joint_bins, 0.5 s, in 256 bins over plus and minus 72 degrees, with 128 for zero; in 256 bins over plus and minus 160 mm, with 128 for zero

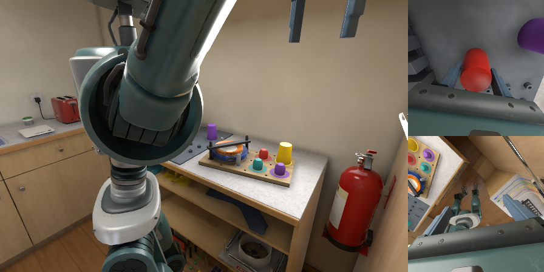R joints 157 39 -121 94 -40 105 -133, 360 -209 1374, 0 0 -100, 0 -100 0, 110. L joints 49 89 -77 64 103 -64 -12, 306 680 912, 1 0 -100, 28 -96 1, 60. Torso joints 489. Base. Camera 53 -538 1341, 25 89 -37, 96 -28 -2

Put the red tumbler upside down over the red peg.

128 128 128 128 128 128 128 255 129 130 130 130 127 125 129 127 128 128 128 128
